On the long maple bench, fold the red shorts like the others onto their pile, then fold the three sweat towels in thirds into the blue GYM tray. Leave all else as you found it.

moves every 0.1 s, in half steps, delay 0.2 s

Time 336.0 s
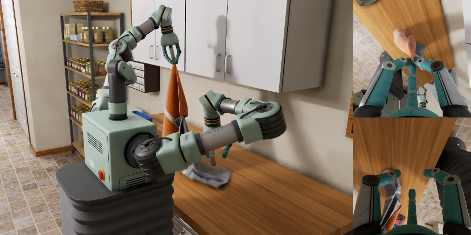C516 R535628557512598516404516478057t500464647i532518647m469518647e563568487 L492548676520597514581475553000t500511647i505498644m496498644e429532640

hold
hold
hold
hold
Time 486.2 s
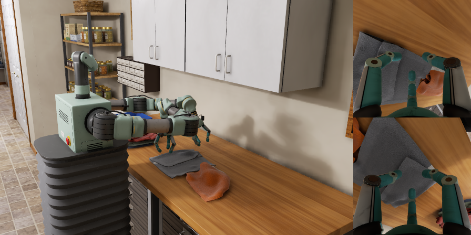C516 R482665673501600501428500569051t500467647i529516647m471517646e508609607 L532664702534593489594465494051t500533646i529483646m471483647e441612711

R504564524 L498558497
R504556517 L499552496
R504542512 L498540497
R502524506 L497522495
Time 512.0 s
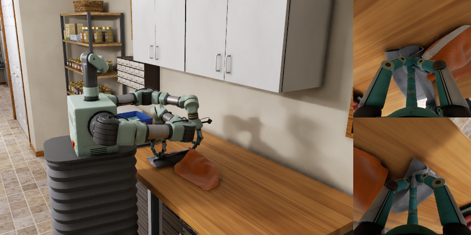C516 R473672672503600501445501583007t500497647i511508646m486511646e503616607 L523665701515599502560492420000t500510644i507498643m497495642e448602723

hold
hold
hold
hold
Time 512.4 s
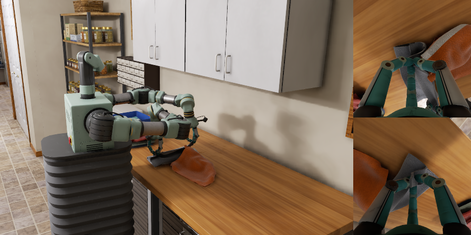C516 R470672676503600501445501583007t500497647i511508646m486511646e500616611 L520665705515599502560492420000t500510644i507498643m497495642e446602727

hold
hold
hold
hold
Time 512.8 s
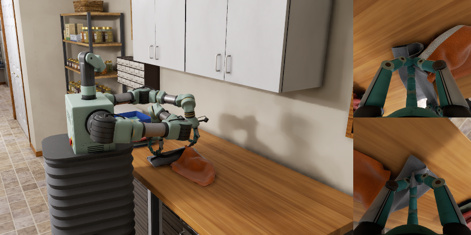C516 R470672676503600501445500583007t500497647i511508646m486511646e499616612 L520665705515599502560493420000t500510644i507498643m497495642e445602728

hold
hold
hold
hold
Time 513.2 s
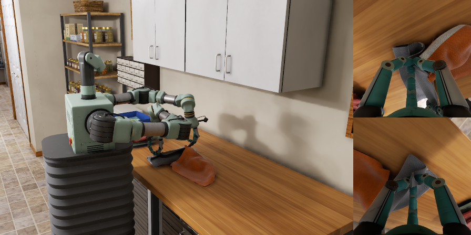C516 R471672676503600501445500583007t500497647i511508646m486511646e499616612 L521665705515599502560492420000t500510644i507498643m497495642e445602728

R494498502497500500500 L495498506498502497500
R491498504496502498500 L493498515495504493500
R486498508493502497500 L489500527490506490500
R480498514493504497500 L487502534488508486500
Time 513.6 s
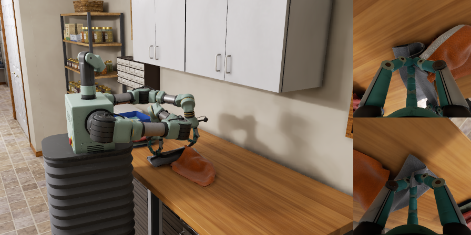C516 R470672676503600501445501583007t500497647i511508646m486511646e499616613 L520665705516599502559492420000t500510644i507498643m497495642e444602728

R477500516491504497500 L485504537485510486500
R477500519491504497500 L486506539485510486500
R478502518491504497500 L486510536485510486500
R479504519492504499500 L490510534487510485500
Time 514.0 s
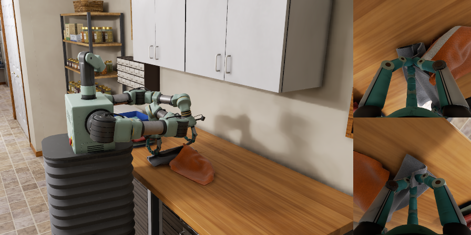C516 R468672678504600497446505584007t500497647i511508646m486511646e495614618 L519666710522597495555483418000t500510645i507498643m497496642e437606735

R479508522492502499500 L490514534487510485500
R477512526490502500500 L488518535487510485500
R477514523489504498500 L490524531484512484500
R481516518489506498500 L493528525485512486500
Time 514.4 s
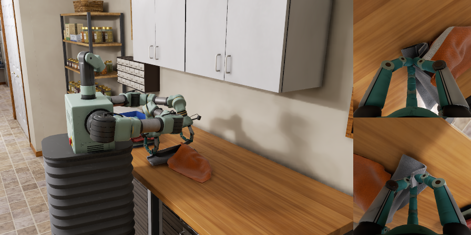C516 R464673683506599490449512585007t500497647i511508646m486512646e490613625 L516669718531594483546469417000t500510645i507498643m496496642e428611740

R487520509489506498500 L499532513488510486500
R493522500490506500500 L504530502491508487500
R494522495492504499500 L508528494493506490500
R495518493494504499500 L509520491494504492500
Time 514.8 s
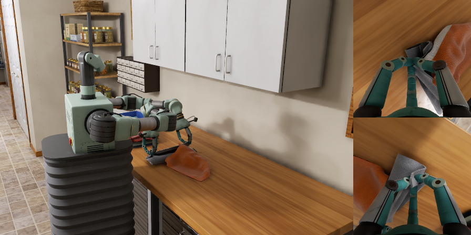C516 R462676688508598484451518586007t500497647i511508646m486512646e483613632 L514674722536589472538459417000t500510645i507498643m496496642e422618743

R494510495 L507510493
hold
R494500495498500501500
L503496498502500499500
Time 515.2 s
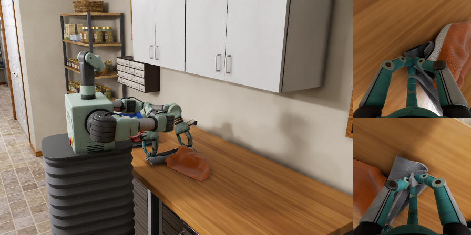C516 R462680688509597479454522586007t500497647i511508646m486512646e480615634 L515679721540585466532452418000t500511645i507498643m496497642e421622742

hold
R495498493 L503494498
R496492491 L504486495503500500500
R498484487500498500500 L508476490504498502500
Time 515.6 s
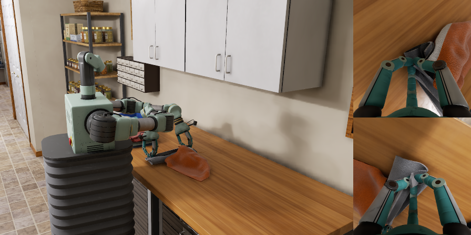C516 R462680688509597479454523586007t500497647i511508646m486512646e480615634 L515679721540585466532452418000t500511645i507498643m496497642e421623742

R501474480502498499500 L512462482507496503500
R504468475500496497500 L514454475508496504500
R507466471500496497500 L517450471509496506500
R508466470 L517452469510494508500
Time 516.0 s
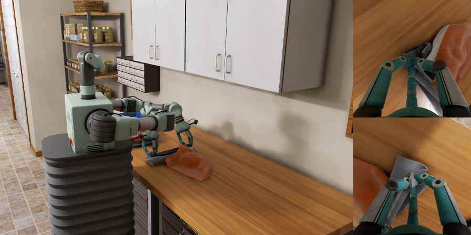C516 R463678687510597479454523586007t500497647i511508646m486512646e482613633 L516676720539586468533454417000t500511645i507498643m496496642e422620742

R510470469502498499500 L519456467510494508500
R512474468500498500500 L519460465509494506500
R515478465500496500500 L521462464507496507500
R515480463 L521462461507496507500
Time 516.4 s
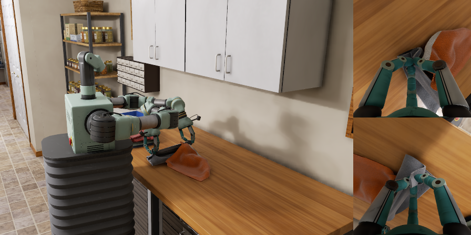C516 R465672683512597481453523585007t500497647i511508646m486512646e486609630 L519669715536590474538461416000t500511645i507498643m497496642e428614740

R517480461498498501500 L524464457509496509500
R517482459498498501500 L526466453509494509500
R517486459500496503500 L527472452509494509500
R517488459 L527476452507496507500
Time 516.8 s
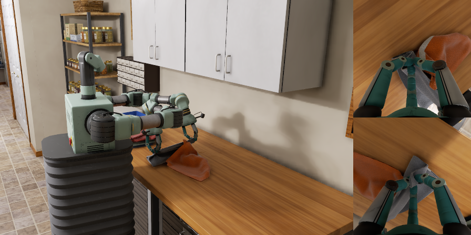C516 R469668677513597481451523584007t500497647i511508646m486512646e491606625 L523663708532592479541466416000t500511645i507498643m497496642e435609736

R520492459 L526484453507496507500
R520494459 L527488455507496507500
R519498457499500498500 L526492453508498504500
R520500455500500497500 L526496453507498503500
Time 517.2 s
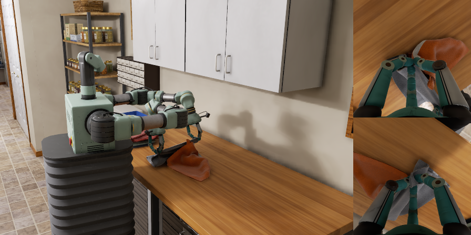C516 R473667671512597481449522583007t500497647i511508646m486512646e497605618 L527659701528595483545472415000t500511645i507498643m497496642e443604729

R520502452 L526498453507498503500
R521502454502500499500 L527500452507498503500
R516504460502500499500 L524500457507498503500
R512504468 L517500469
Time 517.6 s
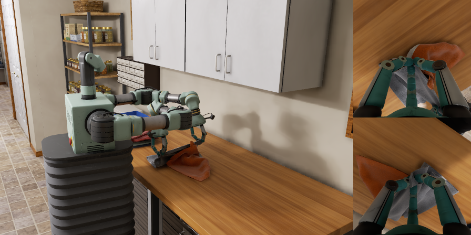C516 R478667663514597482450523583007t500497647i511508646m486512646e501604611 L532659692524596487547477415000t500511645i507498643m497496642e450602722

R505502479499500498500 L509498482
hold
hold
hold
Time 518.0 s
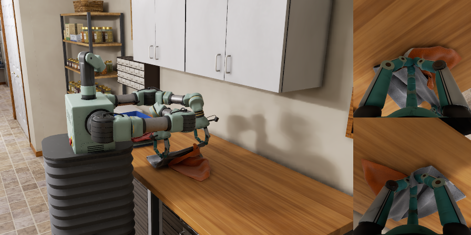C516 R481667658514597483450522584007t500497647i511508646m486512646e504605606 L536660686523597490548480415000t500511645i507498643m497496642e455602715

hold
hold
hold
hold
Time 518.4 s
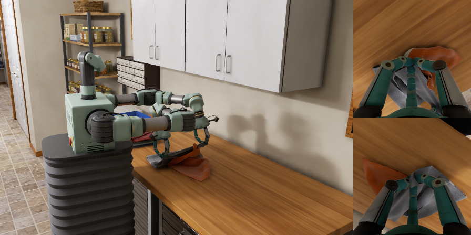C516 R481667658515597482450523584007t500497647i511508646m486512646e504604606 L536660686523597490548480415000t500511645i507498643m497496642e455602715

hold
R500502490501500502500 L503498491
R505504482 L507500483
R512508475504500502500 L514504471
R514512468504498502500 L518508466
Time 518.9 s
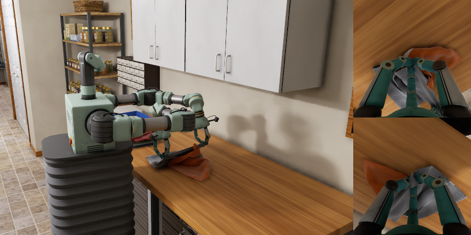C516 R481667658515597482450523584007t500497647i511508646m486512646e504605606 L536660686523597490548480415000t500511645i507498643m497496642e455602715

R516514467505500504500 L519512460
R514516468505500504500 L519514460
R513516469505500504500 L518514463503498500500
R511518470505498504500e512528458 L516516464
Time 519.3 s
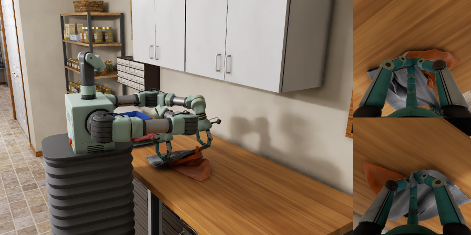C516 R484670653514598485449520584007t500497647i511508646m486512646e507607600 L539662681523597490548480415000t500511645i507498643m497496642e458603710

R511518473505500504500e510530459 L516518467503500500500
R511520473505500504500 L516520467503500500500
R509520474505500504500 L514524468504500502500
R507520475505500504500 L514524471504498502500
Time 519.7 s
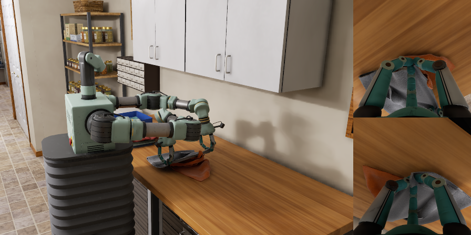C516 R487673648512599489449516584007t500497647i511508646m486512646e510611592 L543666674522597491549481415000t500511645i507498643m497496642e462605703

R505518479505500504500 L510522476
R503514483505500504500 L507516483
R499508491 L502508489502500499500
L499500496
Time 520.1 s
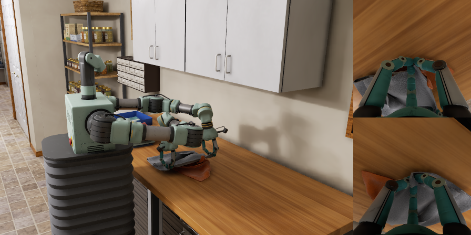C516 R489677644509599492449512585007t500497647i511508646m486512646e511615585 L546671669521598493549483415000t500511645i507498643m497495642e466608695

hold
hold
hold
hold
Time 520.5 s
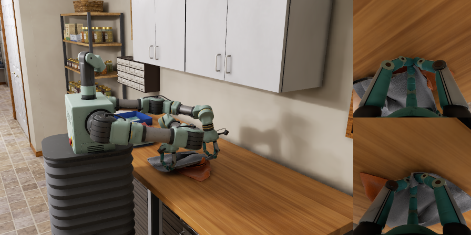C516 R489678644508599493448510585007t500497647i511508646m486512646e511616583 L546672668521598493549483415000t500511645i507498643m497495642e466608693

hold
R496492498499500498500 L496488501
R494484499495502496500 L495478503498502497500
R492474503494504495500 L491464509495504493500
R490468507490506492500 L489456512491506491500
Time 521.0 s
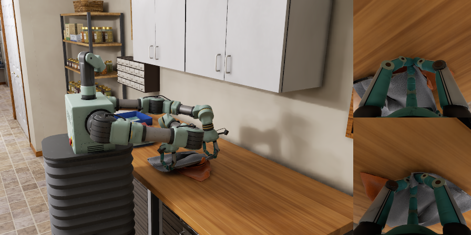C516 R490678644509599493448510585007t500497647i511508646m486512646e511616583 L546672668521598493549483415000t500511645i507498643m497495642e466608693

R489462512485508489500 L487452516488508489500
R487462516481508487500 L487454519484510487500
R487466516481508487500 L488460518483510485500
R488474514485506489500 L490470514485508489500
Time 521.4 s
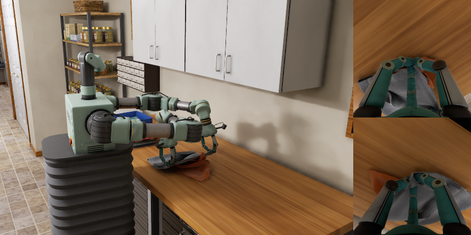C516 R489672645514598485453520586007t500497647i511508646m487512646e510610590 L545665670526596486544475414000t500510645i507498643m497496642e463606701

R490484507490504492500 L493480507490504492500
hold
R497496495
hold
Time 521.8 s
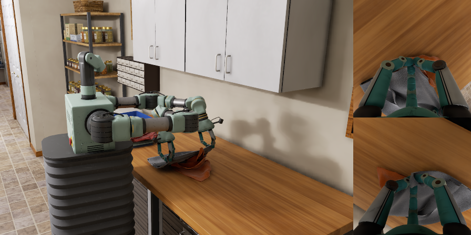C516 R487668648520595477457530585007t500497647i511508646m487512646e507604599 L544660672531592477538465414000t500510645i507498643m497496642e458606710

hold
L499496498
hold
B500501500
B500502500
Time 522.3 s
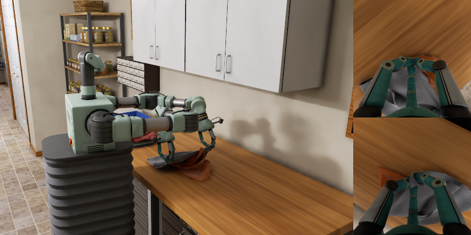C516 R487668648520595476458531585007t500497647i511508646m487512646e507603600 L544660672532592476538465415000t500511645i507498643m497496642e458607710

B499504500
B499505500
B499506500
B499507500
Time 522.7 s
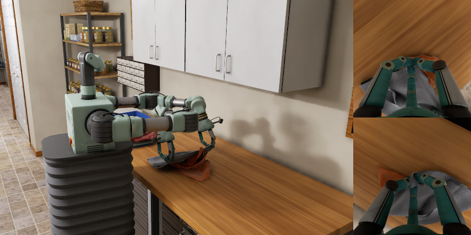C516 R487668648520595476458531585007t500497647i511508646m487512646e507603601 L543660673531592476538465415000t500511645i507498643m497496642e458607711

B498508500
B498508500
B498509500
B499510500
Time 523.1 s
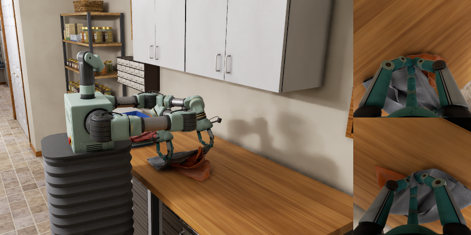C516 R486668650520595476458531585007t500497647i511508646m487512646e505603603 L542660675532592476538465415000t500510645i507498643m497496642e456607714

B498510500
B498510500
B498511500
B498510500
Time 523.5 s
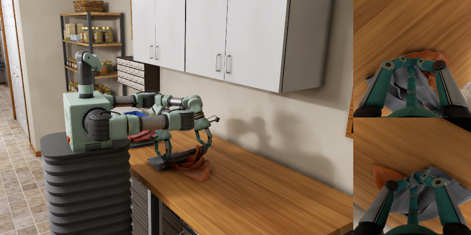C516 R483668654520595476458531585007t500497647i511508646m487512646e503603607 L539660679532592476538465415000t500510645i507498643m497496642e454607717

B498509500
B499509500
B499509499
B499508500
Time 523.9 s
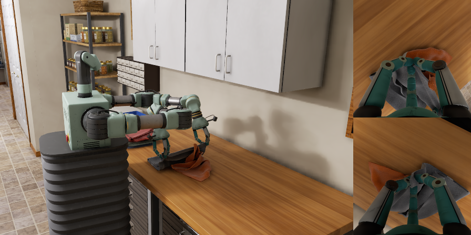C516 R481668658520595476458531585007t500497647i511508646m487512646e500603610 L537660682532592476538465415000t500510645i507498643m497496642e451607721

B499506500
B499505500
B499504500
B499503500
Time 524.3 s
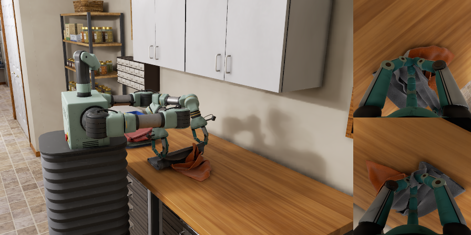C516 R479668661520595476458531585007t500497647i511508646m487512646e498603613 L535660686532592476538465415000t500510645i507498643m497496642e449607723

hold
B499503500
B499507500
B499510500
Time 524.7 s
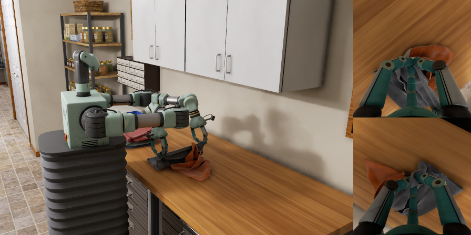C516 R478668662520595476458531585007t500497647i511508646m487512646e497603614 L534660686532592476538465415000t500510645i507498643m497496642e449607724

B499507500
hold
hold
hold
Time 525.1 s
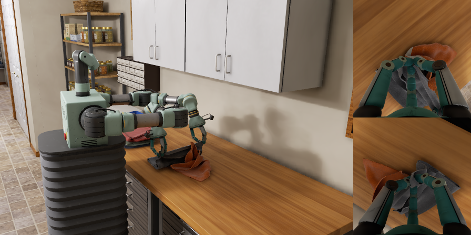C516 R476668665520595476458531585007t500497647i511508646m487512646e496603617 L532660689532592476538465414000t500510645i507498643m497496642e447607727

R501498492 L500498493
hold
R495498503499500498500 L495498503499500498500
R493500507494500495500 L495502506494502495500
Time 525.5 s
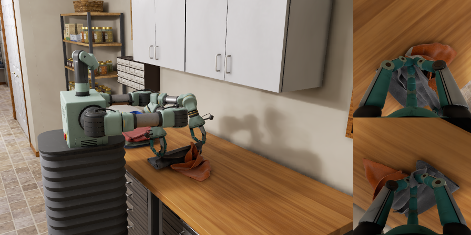C516 R476668664520595476458531585007t500497647i511508646m487512646e496603617 L532660689531592476538465414000t500510645i507498643m497496642e447607727

R492504510487502492500 L494510512486504490500
R493512515478504486500 L493522517480506485500
R492518520473506482500 L492532523475508481500
R490524521471506479500 L492538523471510479500
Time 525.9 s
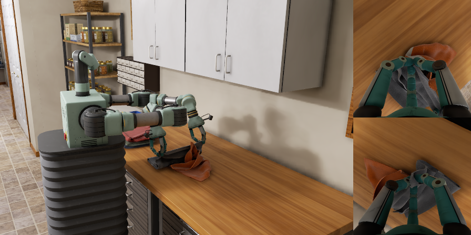C516 R476668665523593473459535584007t500497647i511508646m487512646e494602620 L532661690534590472536461415000t500511645i507498643m497496642e445609730

R490526521471504479500 L490540524471508479500
R491532518472502481500 L489542522472506481500
R490534514476502483500 L488542518476504483500
R491530509481502487500 L490536514481504487500
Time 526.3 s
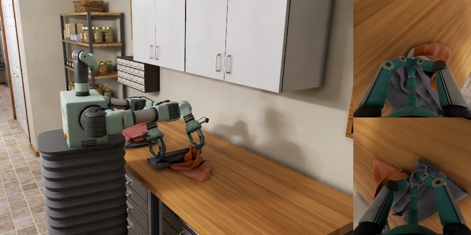C516 R475673669533583456467554578007t500497647i511508646m487512645e485601635 L531668694542579455525442422000t500511645i507498643m497496642e437622737

R493522505486500490500 L493526507486502490500
R497512502 L495512503
L497504500498500497500
hold
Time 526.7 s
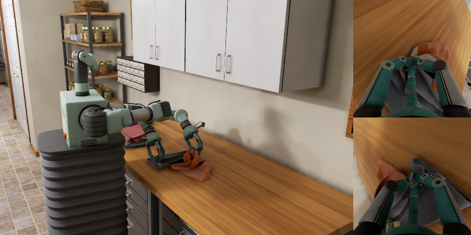C516 R474678671539574445474566570007t500497647i511508646m487512645e476604646 L530674697547569445518431430000t500511645i507498643m497496642e431632739

hold
hold
R496498501 L497496502
R493496507502500503500 L491496509
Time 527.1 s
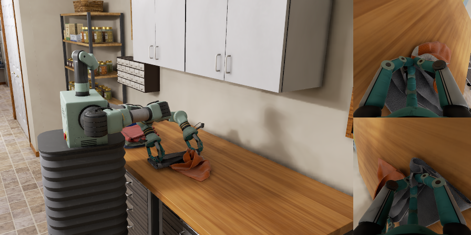C516 R474679672540572444474568569006t500497647i511508646m487512645e475605647 L529676697549566443516429431000t500511645i507498643m497496642e430633739

R489494515506500505500 L487494516
R487494519507502507500 L484494523
R484492523507502507500 L484494526
R484492523506500508500 L485496527
